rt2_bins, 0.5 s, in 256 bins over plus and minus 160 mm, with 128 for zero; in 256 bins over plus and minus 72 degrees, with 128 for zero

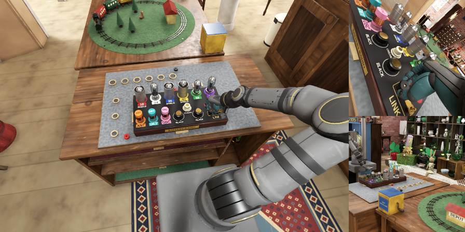R 438 -89 87, -1 0 -100, 90 44 -1, 19, tips 12 24 104, 17 56 105, 3 55 105. Base. Head -9 56. Camera 9 147 726, 55 -8 -83, -15 -99 0

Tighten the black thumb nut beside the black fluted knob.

0 129 128 128 128 127 68 241 128 128 128 128 128 128 128 128 128 128 128 128 128 128
